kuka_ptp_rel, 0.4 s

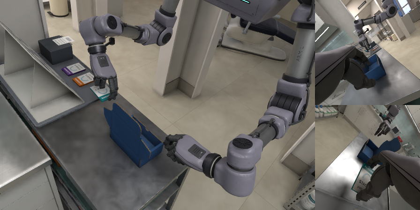R joints 2 6 113 43 -99 -74, 416 -199 104, 14 -2 -99, 8 100 -1, 85, tips 14 -4 124, 25 96 126, 5 96 125, -12 42 57, -28 39 52. L joints 5 18 95 85 -91 -80, 410 166 98, 2 -50 -87, -3 87 -50, 44, tips 15 -17 125, 23 -76 125, 5 -76 125, -11 -40 66, -27 -38 59. Torso joints 658. Base. Camera 815 372 697, -58 -45 -68, -71 69 15

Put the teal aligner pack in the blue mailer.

R: PTP_REL {A1 -0.01, A2 -0.41, A3 -0.08, A4 -0.33, A5 -0.03, A6 -0.15}
R: GRIP(70.2)
L: PTP_REL {A1 -0.04, A2 0.25, A3 0.03, A4 0.17, A5 0.02, A6 0.00}
L: GRIP(43.4)
SET_base({forward -7.1, left 31.3, turn_left 0.45})
